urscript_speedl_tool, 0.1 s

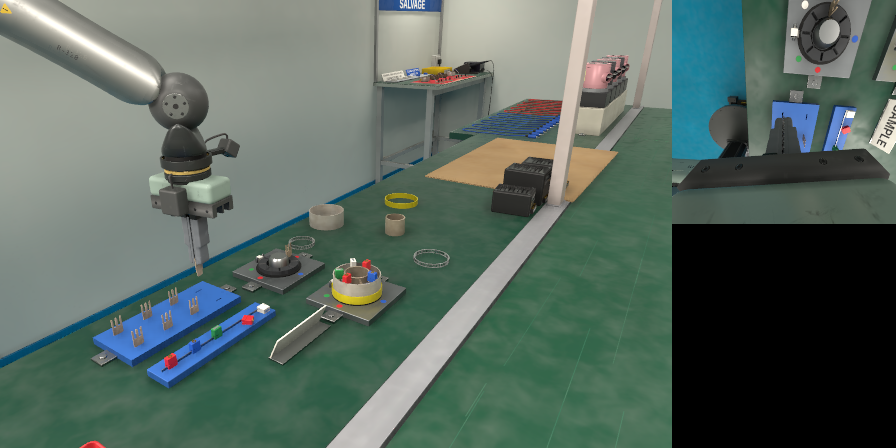R -210 317 671, 0 100 0, 90 0 -43, 1. Base. Camera 386, -1 37 93, 100 1 0

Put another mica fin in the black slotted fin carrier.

speedl(in_tool([0.115, 0.045, -0.051, 0.00, 0.00, -0.57]), a=5)
rq_move(255)
set_base([0.000, 0.000, 0.00])
